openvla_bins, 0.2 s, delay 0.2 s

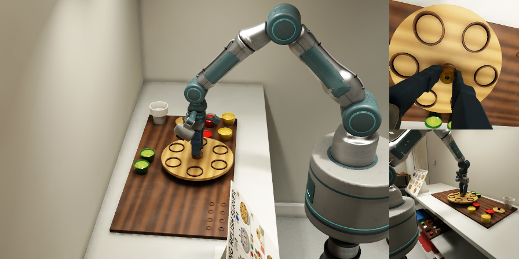R 6 82 1898, 0 88 48, -22 47 -86, 29. Base. Camera 2026, 0 -85 -53

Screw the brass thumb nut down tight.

125 126 131 128 194 169 0 128 128 128
